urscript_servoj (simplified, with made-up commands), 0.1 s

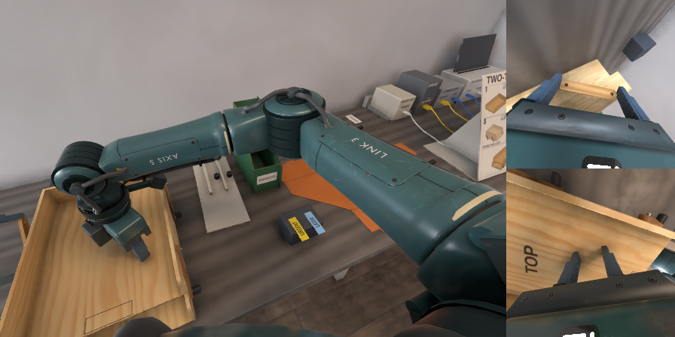R joints 86 0 -96 81 -93 83 142, 420 84 72, 0 0 -100, -86 -50 0, 40. L joints 28 66 -39 95 108 -40 -106, 524 297 66, 53 -62 -58, 74 0 67, 100. Torso joints 342. Base. Head -23 42. Camera 105 -34 497, 68 -30 -67, -40 -92 0
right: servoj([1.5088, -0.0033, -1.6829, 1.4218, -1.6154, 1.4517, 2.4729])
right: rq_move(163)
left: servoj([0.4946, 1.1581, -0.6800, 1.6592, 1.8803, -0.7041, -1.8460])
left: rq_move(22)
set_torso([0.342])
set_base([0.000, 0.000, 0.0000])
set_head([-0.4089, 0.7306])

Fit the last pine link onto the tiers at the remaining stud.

right: servoj([1.4994, -0.0029, -1.6921, 1.4217, -1.6256, 1.4392, 2.4747])
left: servoj([0.5086, 1.1248, -0.6902, 1.6307, 1.8587, -0.7042, -1.8467])
left: rq_move(44)
set_base([0.000, 0.000, -0.0004])
